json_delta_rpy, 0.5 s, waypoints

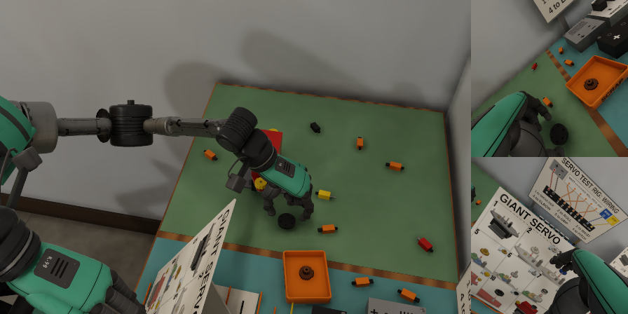R 486 -104 1053, 0 0 -100, 100 0 0, 96, tips 15 -12 123, 21 106 124, 4 106 125, -13 107 122, -28 104 102. L 683 265 836, 0 0 -100, -100 -2 0, 30, tips 15 -16 124, 15 -77 125, 6 -43 74, -10 -41 66, -21 -39 59. Base. Camera 727 -357 1645, -16 67 -72, 98 22 -1

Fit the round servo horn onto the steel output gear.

{"right": {"position": {"x": 0.2, "y": 0.1, "z": -0.1}}, "left": {"position": {"x": -0.5, "y": -2.7, "z": -9.0}, "rotation": {"roll": 0.1, "pitch": -0.2, "yaw": -0.5}, "thumb": {"thumb_x": 0.0, "thumb_y": 0.5, "thumb_z": 0.4}, "index": {"index_x": 0.1, "index_y": 0.5, "index_z": 0.0}, "middle": {"middle_x": 0.0, "middle_y": 0.1, "middle_z": 0.0}, "ring": {"ring_x": -0.1, "ring_y": -0.1, "ring_z": 0.2}, "little": {"little_x": 0.6, "little_y": 0.1, "little_z": -1.7}}, "base": {"forward": 0.1, "left": 0.1, "turn_left": 0.1}}
